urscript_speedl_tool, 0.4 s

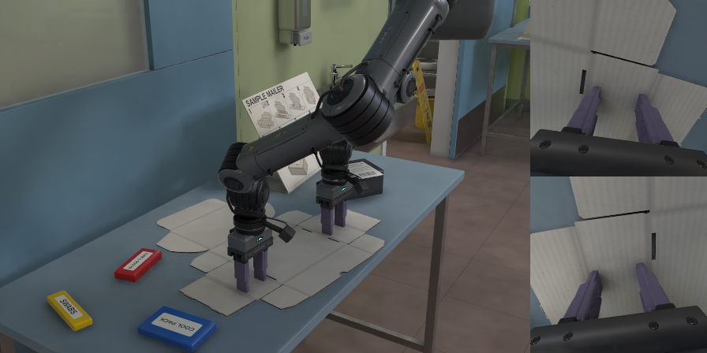R 160 709 1437, 0 100 0, -62 0 -78, 48. L -44 709 1179, 0 100 0, -62 0 -79, 48. Base. Camera 1574, -1 37 93, 100 2 0

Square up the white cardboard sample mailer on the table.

speedl(in_tool([-0.001, 0.001, -0.022, 0.00, 0.00, 0.00]), a=5) # right
rq_move(124) # right
speedl(in_tool([0.001, -0.002, -0.024, 0.00, 0.00, 0.00]), a=5) # left
rq_move(125) # left
set_base([0.000, 0.000, 0.000])
